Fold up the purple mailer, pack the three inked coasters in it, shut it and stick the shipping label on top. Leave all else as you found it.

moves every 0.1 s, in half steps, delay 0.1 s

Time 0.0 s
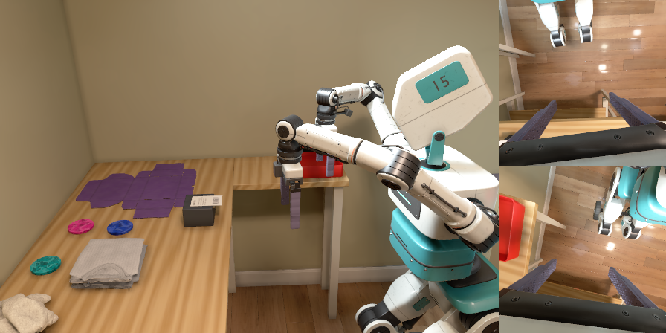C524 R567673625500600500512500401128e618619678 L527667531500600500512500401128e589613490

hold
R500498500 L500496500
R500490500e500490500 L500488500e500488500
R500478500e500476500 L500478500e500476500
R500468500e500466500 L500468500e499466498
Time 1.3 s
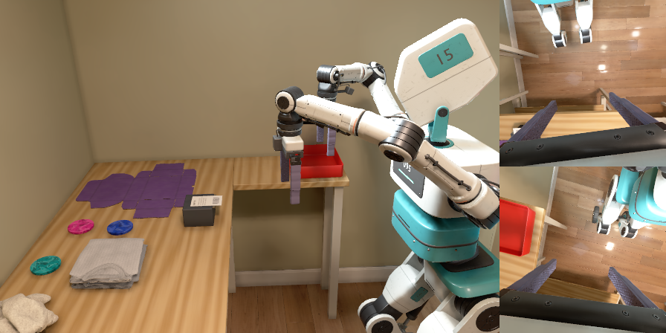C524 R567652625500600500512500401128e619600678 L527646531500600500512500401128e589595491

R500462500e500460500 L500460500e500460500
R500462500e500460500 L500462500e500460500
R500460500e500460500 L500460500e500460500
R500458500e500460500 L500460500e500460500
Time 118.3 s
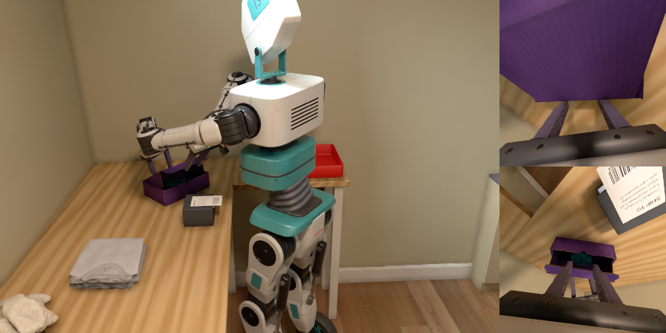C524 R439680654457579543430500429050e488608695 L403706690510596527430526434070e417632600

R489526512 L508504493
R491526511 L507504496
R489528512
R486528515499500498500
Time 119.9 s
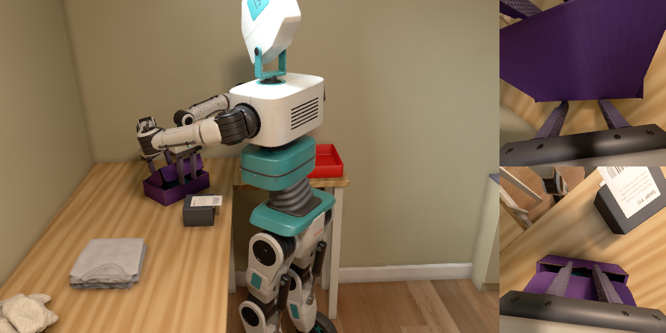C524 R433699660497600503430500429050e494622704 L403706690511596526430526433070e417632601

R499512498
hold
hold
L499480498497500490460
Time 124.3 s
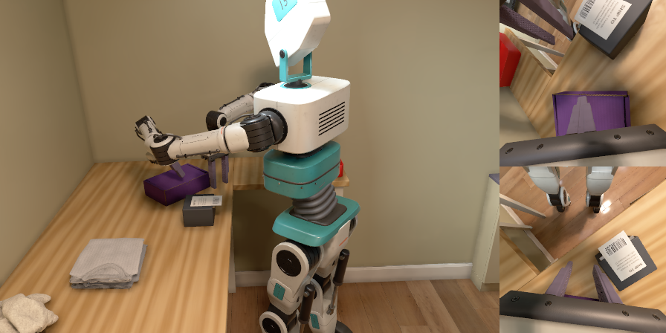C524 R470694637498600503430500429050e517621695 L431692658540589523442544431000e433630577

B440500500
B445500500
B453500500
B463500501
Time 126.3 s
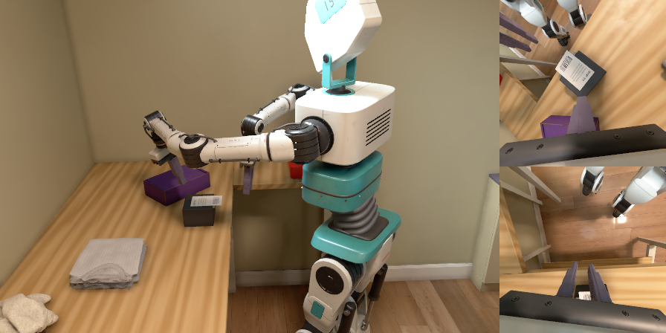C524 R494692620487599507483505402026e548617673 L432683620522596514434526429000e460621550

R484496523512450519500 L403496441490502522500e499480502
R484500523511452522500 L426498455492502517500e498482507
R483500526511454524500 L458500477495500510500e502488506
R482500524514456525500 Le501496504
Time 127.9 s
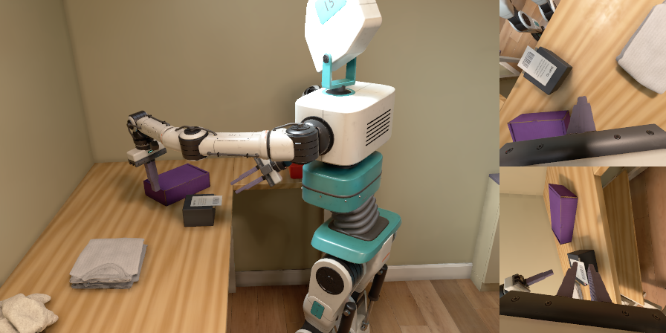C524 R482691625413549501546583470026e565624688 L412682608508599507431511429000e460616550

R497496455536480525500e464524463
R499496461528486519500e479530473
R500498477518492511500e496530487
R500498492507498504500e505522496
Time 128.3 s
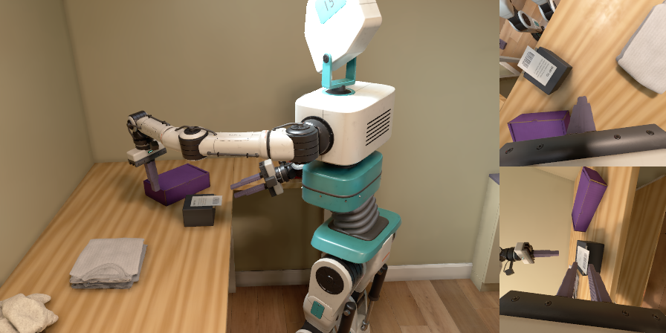C524 R481690616406533499533594498026e559630681 L412682608508599507431511429000e460616550

Re506510500
R500500500
hold
hold
hold
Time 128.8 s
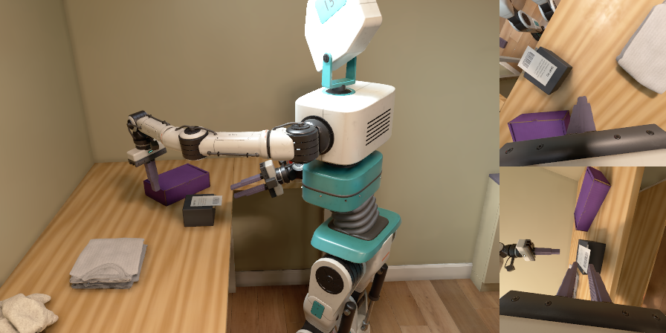C524 R481690616405532499532595500026e559633681 L412682609508599507431511429000e460615550

R500500500
hold
R498500501 L498500501
hold
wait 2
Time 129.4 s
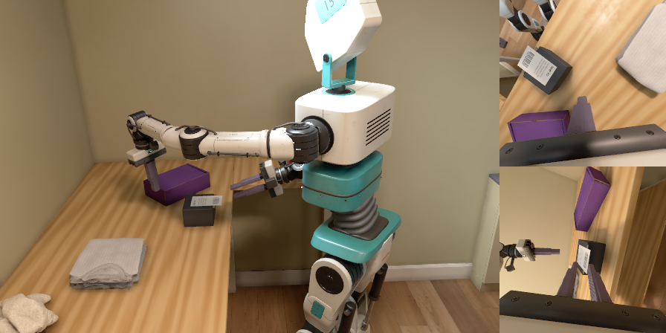C524 R481690616405532499532595500026e559633681 L412682609508599507431511429000e460615551

R482518501501498510500e506530492
R461536501500498521500e516564485
R450538500499498517500e510560478
R446526499501498510500e495534474
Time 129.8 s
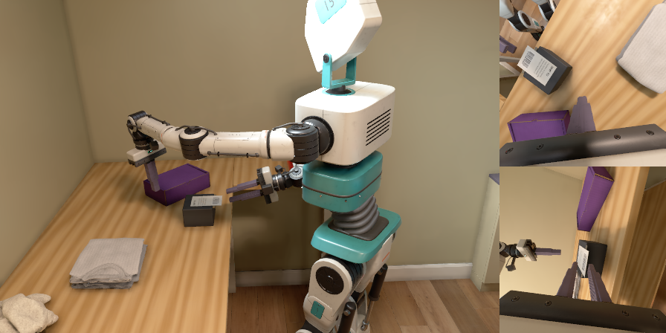C524 R475695616403524499524597500026e561640679 L412682609508599507431511429000e460616551

R456516498e488512481
R472508498e488502487
R487504500
hold
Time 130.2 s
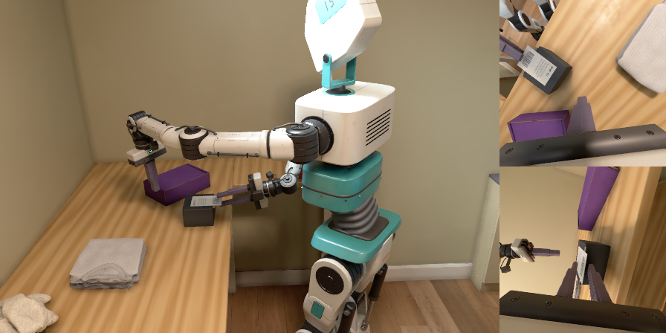C524 R467698616402521498521598501026e559644675 L412682609508599507431511429000e460615551

R500500500
R500500500500500500474
hold
hold
hold
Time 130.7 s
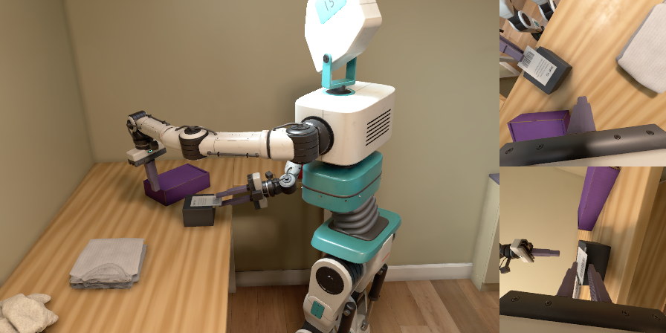C524 R466698616402521498521598501020e559644675 L412682609508599507431511429000e460616551

hold
R502508499499500498500
hold
hold
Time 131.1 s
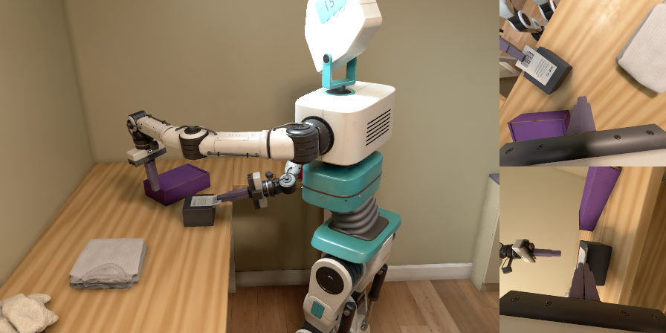C524 R466697616402519498519598500000e559644675 L412682609508599507431511429000e460616551

R502506499
R500498500500500492500
R498488501500500485500
R494476500501500483500
R492468500501500483500
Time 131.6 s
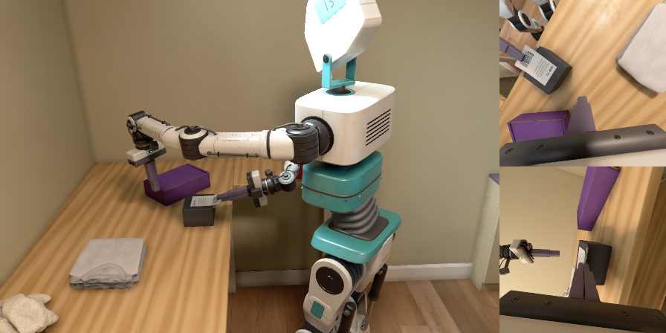C524 R466696616403525498525597500000e558641676 L412682609508599507431511429000e460616551

R487462500501500483500
R487458500500500485500e483444507
R491454498500500492500e487448506
R498448501e494454508
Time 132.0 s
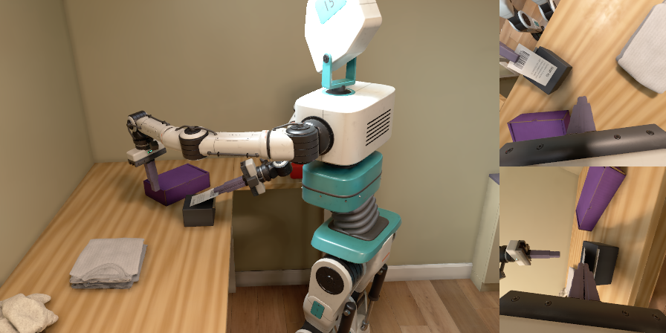C524 R464688616407536498536593501000e555630678 L412682609508599507431511429000e460616551

R508440500
R513440502
R509462502
hold
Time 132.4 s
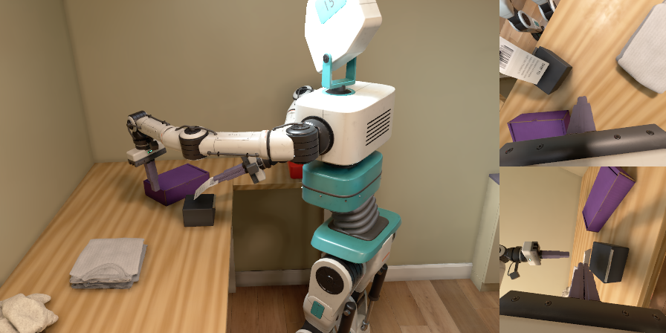C524 R465676616407537498537593501000e555621680 L412682609508599507431511429000e460615551

hold
hold
B502500500
B509500500
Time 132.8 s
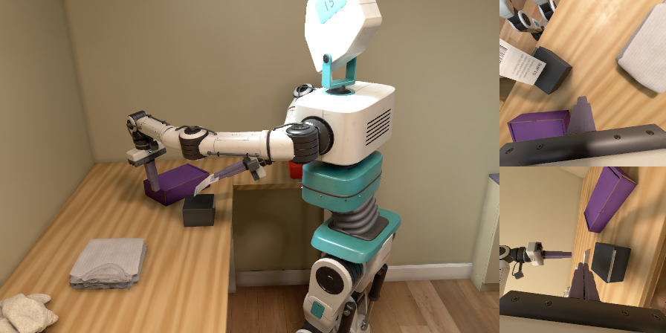C524 R466674616407537498537593501000e555620681 L412682609508599507431511429000e460615551

B522500500
B537500501
B549500501
B555500501
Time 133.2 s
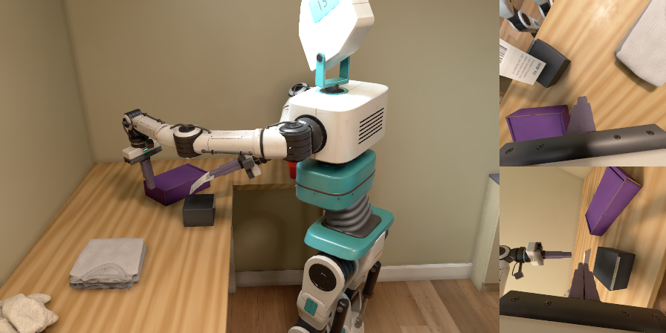C524 R459674621407537498537593501000e548620686 L405681614507599508431511429000e453615556

R500500500 B557500501
B553500501
B545500501
B532500501
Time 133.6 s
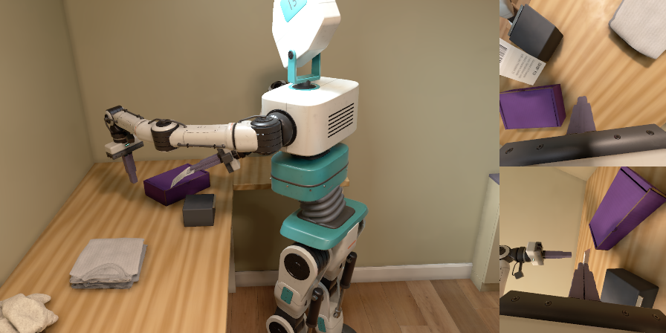C524 R439674636407537498537593501000e529620701 L386682628508599507431511428000e434615571

B517500501
hold
hold
hold
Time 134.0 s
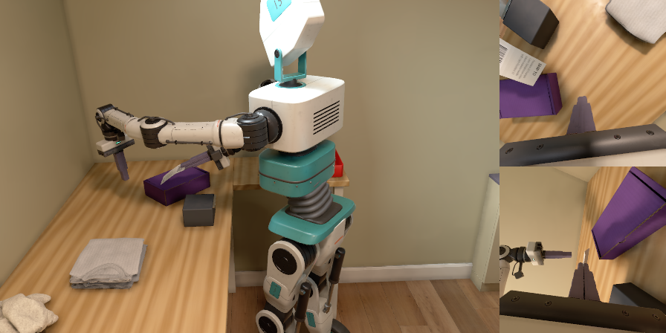C524 R432674641407537498537593501000e521620707 L378682634508599507431511428000e427615576

hold
hold
hold
hold
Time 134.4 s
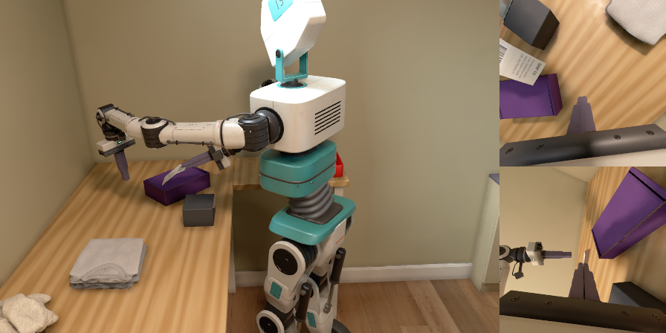C524 R432674641407537498537593501000e521620706 L379682633508599507431511428000e427615576

R494502521500488500500 L521502521
R488506543501474502500 L544504543
R484506567499464502500 L563504565
R481506577499456502500 L571506573
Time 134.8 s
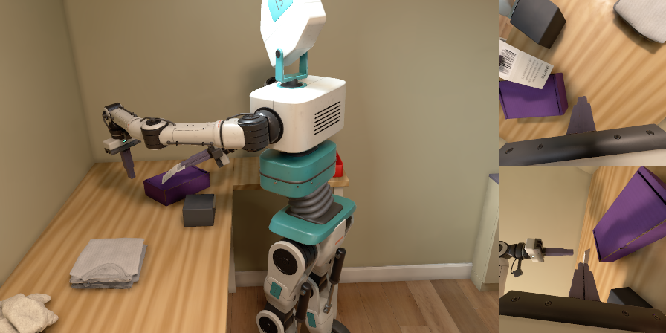C524 R430675647408536486536593506000e527618712 L385682640508599507431511428000e427616576

R481508577499452502500 L561512559
R485512571498454501500 L544516543500502500500
R485514571500458500500 L524512526
R486514573500458500500e516574489 L512506513502500499500
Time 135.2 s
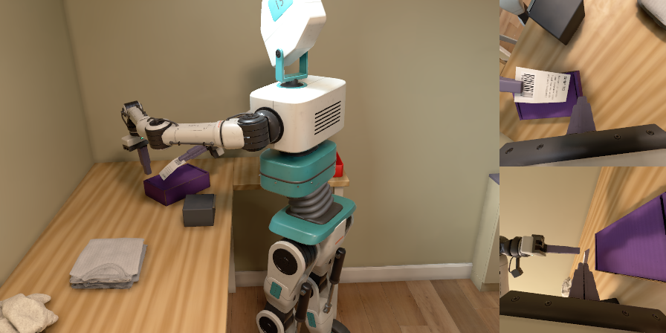C524 R426677663417535456531594516000e544623722 L397685652507599507430510429000e429619581

R488512566500460500500e483550478
R488504551499466502500 L500502500
R492504536498478501500
R497502520500488500500
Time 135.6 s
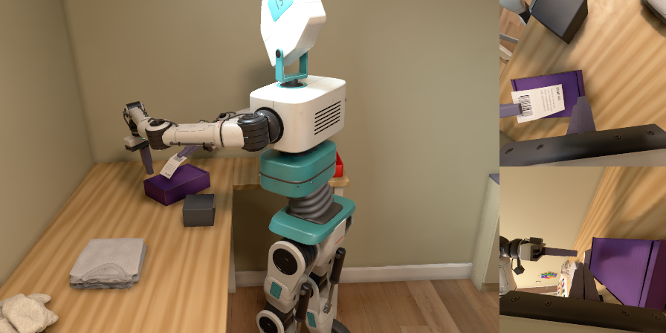C524 R423679677432534435525594524000e543635718 L397685652507599508431511429000e429619582

hold
R499498502500500500500
hold
hold
hold
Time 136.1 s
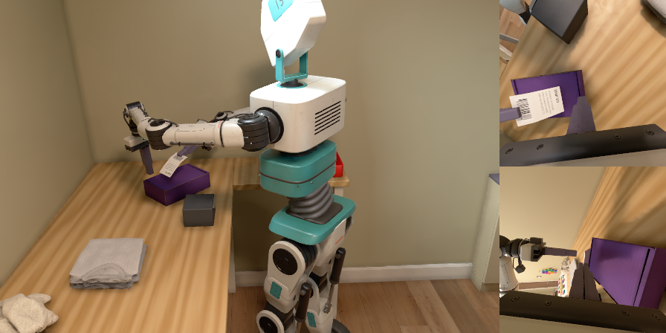C524 R423679679434534433524594525000e540636716 L398685652508599508431511429000e429619582

hold
hold
R502500499 L501500498
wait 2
L500500500
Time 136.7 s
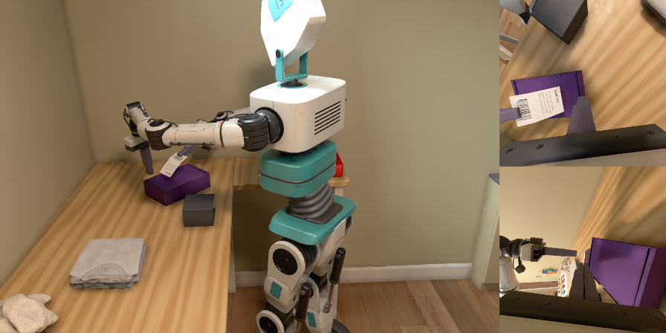C524 R423679679434534433524594525000e540636716 L398685652508599508431511429000e429619581

hold
R500504500
R502520501
R504536501500498500500
R503540503
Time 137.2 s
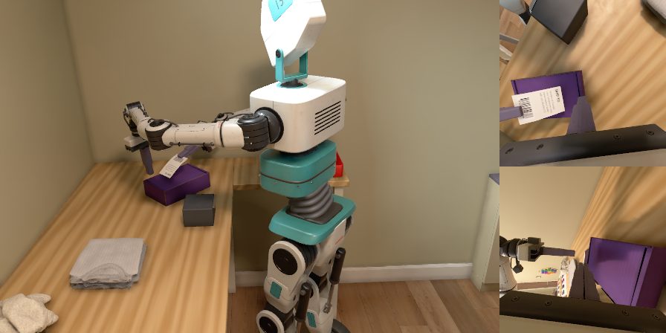C524 R424682679434534433524594525000e540637716 L398685652508599508431511429000e429619581

R503534503 L503500503
R509534508 L520504519e503494510
R512536511 L541512540
R512534513 L554520555
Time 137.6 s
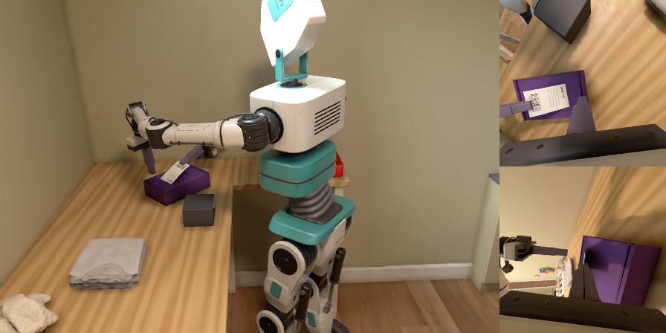C524 R425689680435534432524594525000e539641713 L401686655508599508431511429000e429619582

R509530510 L557528558
R506522505 L545542547
R502512501500500500510 L530554531
R501504502 L514550513
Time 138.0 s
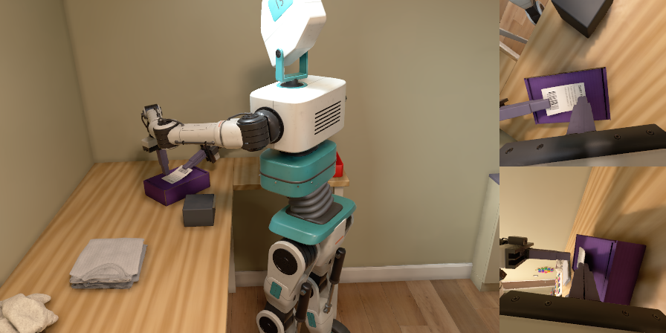C524 R427695682435534432524594525000e539644711 L411694666508599507431510429000e433622590

L504534505
L500518500
hold
R507498508
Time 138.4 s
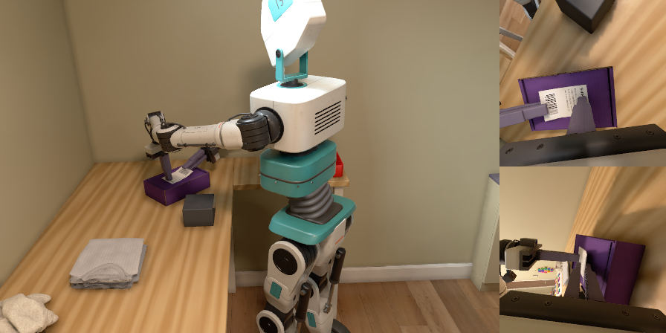C524 R427695682435534432523594525010e539645711 L412700667507599508431511429000e435626592

R518494520
R533486536503504497500
R545482547505508494500
R542488544508510491500
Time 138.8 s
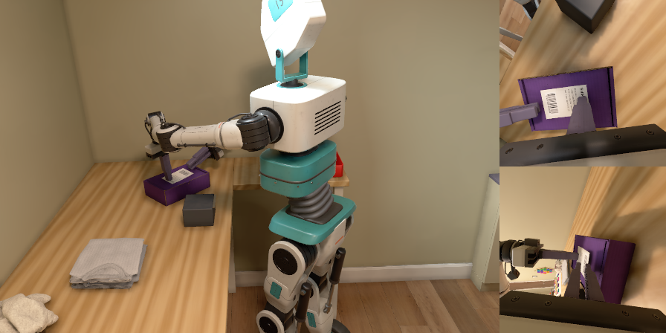C524 R432693687434536435525593526010e544643715 L412700667507599508431511429000e435626592

R532500532511514486500
R528504531512516484500
R531508535513518482500
R527520529515518479500
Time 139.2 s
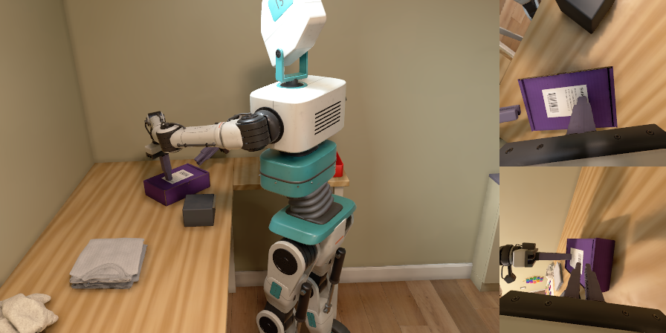C524 R440693695431548446538588530010e555636722 L412700667507599508431511429000e435626592

R521534521517516478500
R512546513515512479500
R504550507511508482490
R495536497507504490500 L509504508
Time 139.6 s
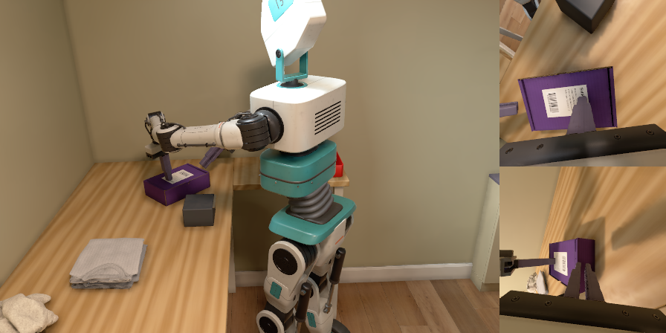C524 R444701699435564459554577534010e556626726 L412700667507599508431511429000e435626592

R488518489503502495500 L518504520
R491508490 L535506535
L548506549
L550506550
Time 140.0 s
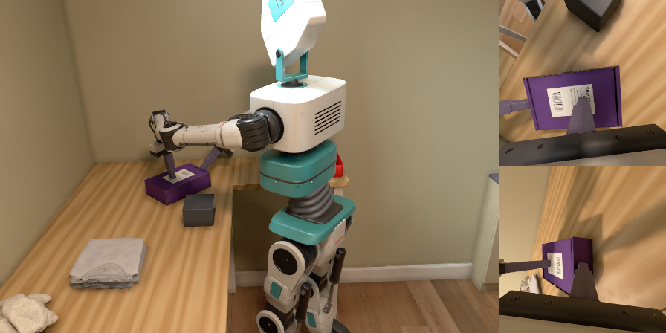C524 R442704698436567462557574534000e552625724 L417700671506600507431510428000e437626595

R497502497500500500500 L553506551501500498500
L547506547e528498538
L541504540e524494533
R497502497 L529490527
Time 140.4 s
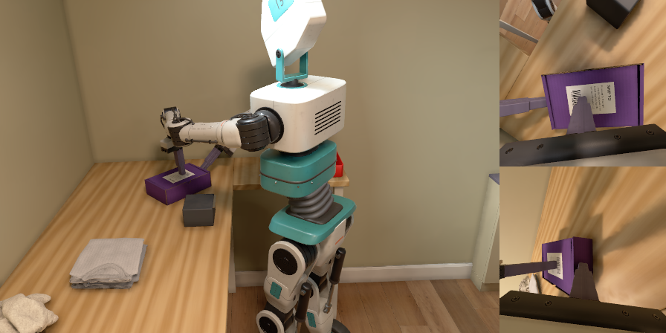C524 R443704698436567462557574535000e552625725 L425700681506600507431509428000e442626604

L514474513
L498472501
hold
L500498500
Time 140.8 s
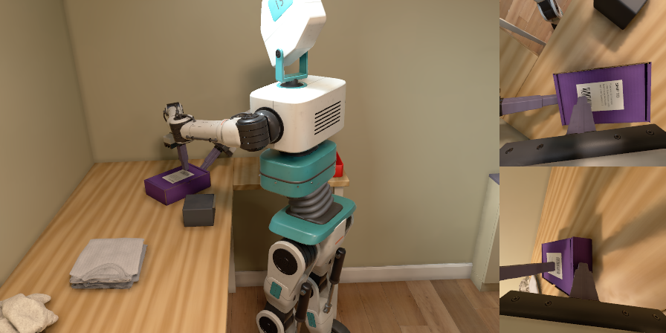C524 R442705698436567462557574534000e552625724 L428696683507599508431511428000e444623606

hold
R500498500 L500498500500500500540
R511480503 L496476495500500500540
R523456506500500500540 L492452486500500500540
R538434501500504500540 L474448455502500499540
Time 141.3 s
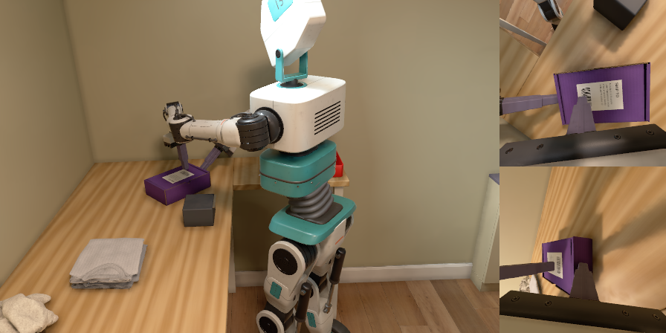C524 R443703698436567462557574534000e553623725 L428694683507599508431511428000e443622605

R549422490500508500540 L459458423501500498540
R555418480500508500540e551406510 L447464403503500495540e443488404
R555420475500510500540e546402501 L444468400503500495540e452486401
R548432480499510498540e540414495 L443472398501500498522
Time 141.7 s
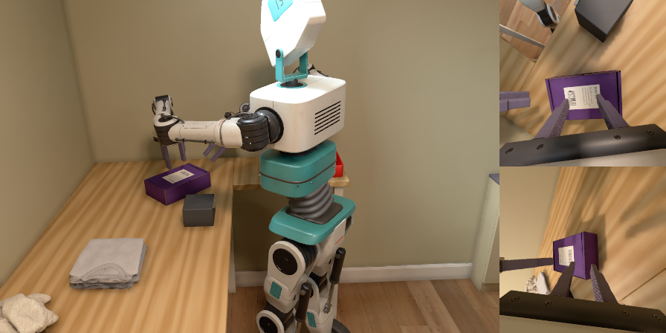C524 R453687696434567465559574532046e563607728 L420684668509599509431513429078e432619589

R539448482499506498533e531434491 L445472397501500498500
R522472489500502500500e517462493 L443470398501500496500
R507490496e506488498 L442470400501500496500
L452476414501500498500
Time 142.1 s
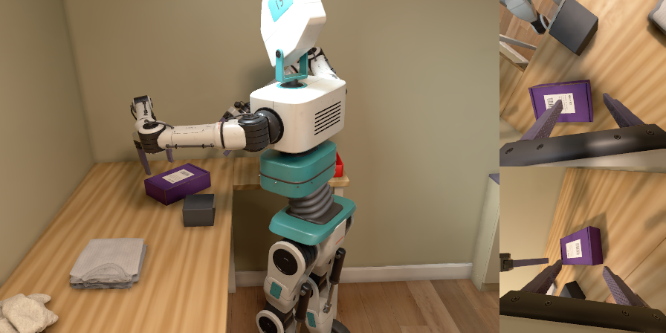C524 R461676693432567469560574529100e570592727 L407677646510599511432515429100e425617568

L464482433502500499500
L481490462
L492498488
hold
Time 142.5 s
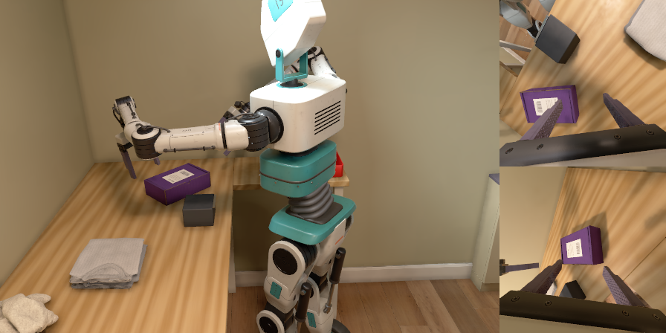C524 R461675692433567469560574529100e570592727 L399673631512598513432517429100e424616556

hold
hold
hold
hold
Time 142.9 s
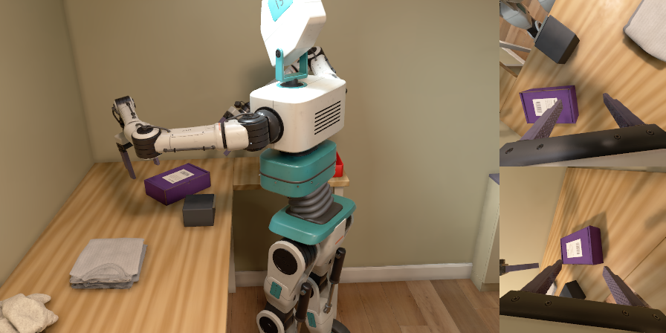C524 R461675693433567469560574529100e570592727 L399673631512599513432517429100e424616556

hold
hold
hold
hold
